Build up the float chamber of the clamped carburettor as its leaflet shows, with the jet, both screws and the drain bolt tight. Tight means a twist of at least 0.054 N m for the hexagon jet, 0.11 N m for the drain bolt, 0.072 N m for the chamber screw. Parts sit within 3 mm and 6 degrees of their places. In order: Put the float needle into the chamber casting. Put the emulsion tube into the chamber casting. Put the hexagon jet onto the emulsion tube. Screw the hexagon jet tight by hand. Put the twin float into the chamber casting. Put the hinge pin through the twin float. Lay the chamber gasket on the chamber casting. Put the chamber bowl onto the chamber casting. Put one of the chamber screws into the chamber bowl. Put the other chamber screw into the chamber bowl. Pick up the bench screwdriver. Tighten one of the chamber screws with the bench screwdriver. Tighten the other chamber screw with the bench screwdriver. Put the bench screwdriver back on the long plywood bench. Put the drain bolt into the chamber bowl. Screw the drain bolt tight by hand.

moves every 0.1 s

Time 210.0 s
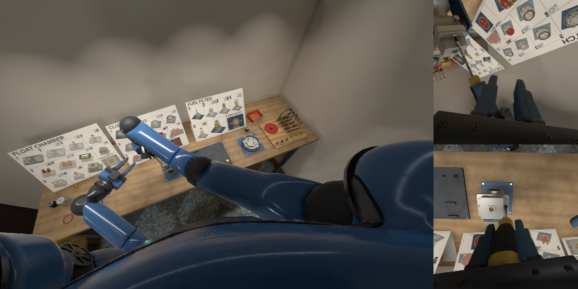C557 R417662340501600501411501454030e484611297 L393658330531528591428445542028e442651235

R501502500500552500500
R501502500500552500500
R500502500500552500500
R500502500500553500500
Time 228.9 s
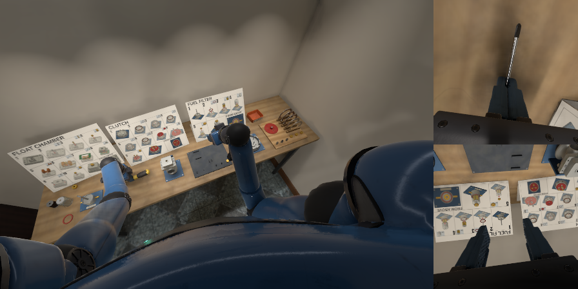C557 R496634351468576556413501450054e539649272 L361726330500600500456500590005e408635274

hold
hold
hold
hold
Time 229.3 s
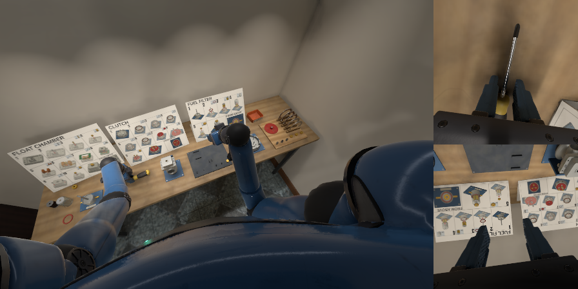C557 R496634351468576556413501450054e539649272 L361726330500600500456500590026e408634274

hold
R502507500497498497500 L501489499
R504516501494496495497 L503478497
R507528503492495493500 L509472489
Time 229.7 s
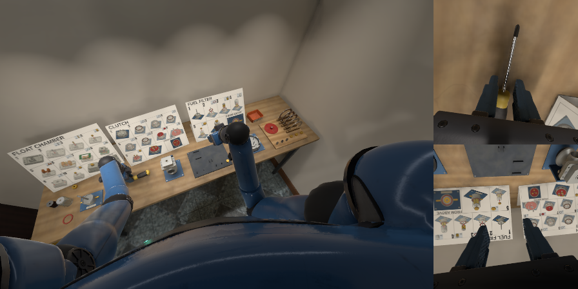C557 R497637351470580552415502447054e539649273 L361721329500600500456500590026e411637271

R511539504491494492500 L516469481
R513546505490494492500 L522468475
R513548505491494492493 L524467473
R513549506492494493500 L524468472
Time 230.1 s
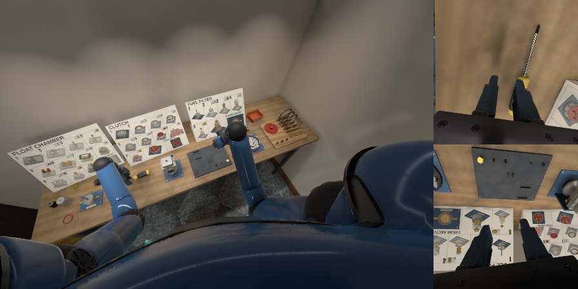C557 R501656353476590537421504439045e541650271 L369707320500600500456500590026e421645259

R513549506492495493497 L523468473500500500500
R513548507493495494500 L520469476503500503500
R513548507493495494500 L517470480507500506500
R513549506493495493500 L516469483510500509500
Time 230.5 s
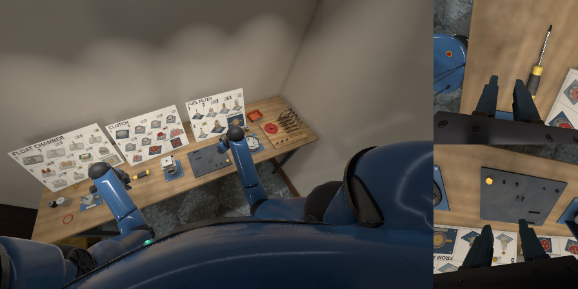C557 R507678356482595524426504432042e543650271 L378693309495600506456492590026e432650246

R513548506493495493500 L515466484512500510500
R513548506492495493500 L515465484512501510500
R513547505491494493497 L514467484510501509500
R512544505491494492500 L511473488508500507500
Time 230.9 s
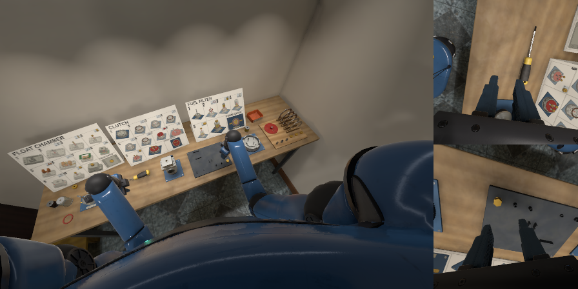C557 R513700359491599511433502426042e541649277 L384679303480595523460471587026e444651232

R510540504492494492500 L507480492506500504500
R506531503494496494500 L503490496503500502500
R504521502496498496500
R502510501
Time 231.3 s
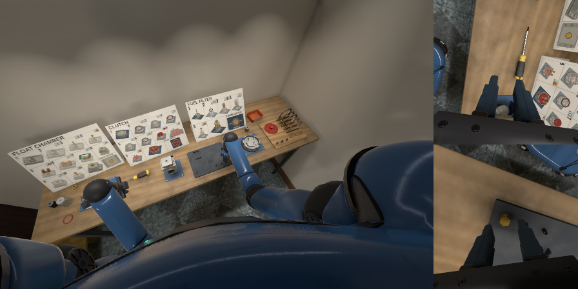C557 R516714360500600500438500422039e539646284 L387673300476593528461464585026e448651227

hold
hold
hold
hold
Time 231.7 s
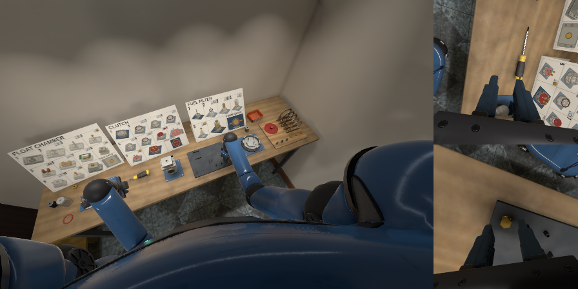C557 R516715360500600500438500422039e539646285 L387673300476593528461464585026e448651228

R500500500500505500500
R500501500500511500496
R500501499500514500500
R501501499500515500494
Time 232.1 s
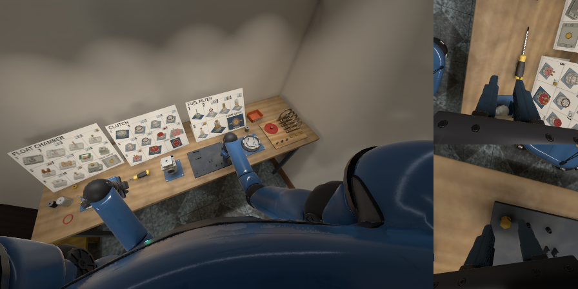C557 R516715360500600500428500431039e539646284 L387673300476593528461464585026e448651228

R501501499500515500500
R501501499500515500500
R500501500500515500500
R500502500500514500497
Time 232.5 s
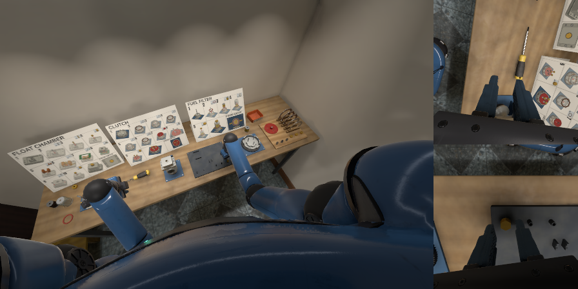C557 R517716360500600500414500449033e539646284 L387673300476593528461464585026e448651228

R500504500500513500500
R501507500500511500500
R501510500
R500511499
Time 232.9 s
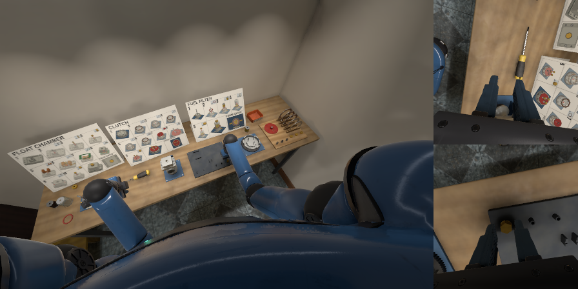C557 R517719360500600500407500463030e539646285 L387673300476593528461464585026e448651228

hold
R500501500
R500500500500500500470
hold
hold
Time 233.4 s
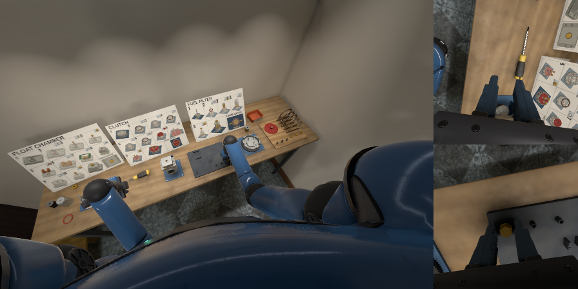C557 R517721360500600500407500463030e539646285 L387673300476593528461464585026e448651228

hold
hold
hold
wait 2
R500495500
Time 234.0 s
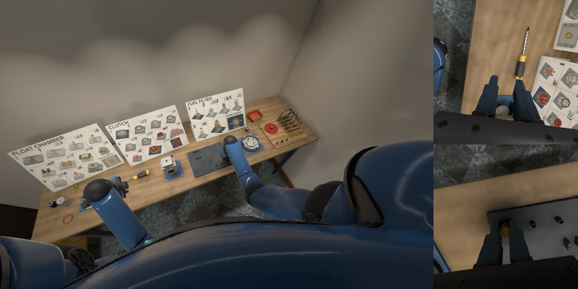C557 R517721360500600500407500463016e539646285 L387673300476593528461464585026e448651228

R499490500
R496484499500498500500
R491479498500495500500
R480474496500491500500
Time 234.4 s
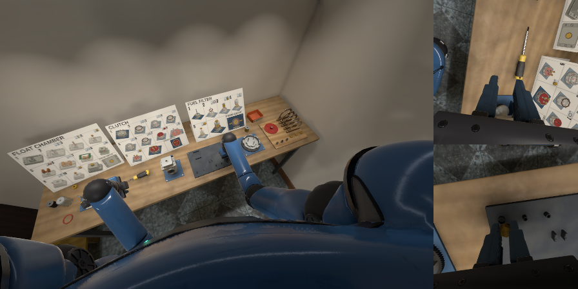C557 R514713359500600500409500458016e539646284 L386673300476593528461464585026e448651228

R469471494500487500500
R462471493500486500500
R459473492500487500500
R457475492499488501500
